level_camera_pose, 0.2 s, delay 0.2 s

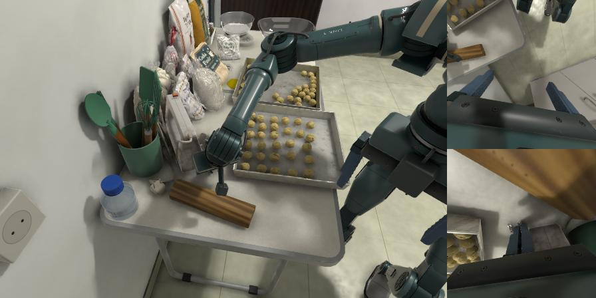R -30 585 481, -18 88 44, -93 -1 -37, 4. L 228 314 195, 0 100 0, 69 0 -73, 110. Camera 1323, 1 73 69, 100 -1 0
R493646370482588544407499463004 L557579299500600500569500427110

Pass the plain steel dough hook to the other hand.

R496637367482588543407499462000 L557578299
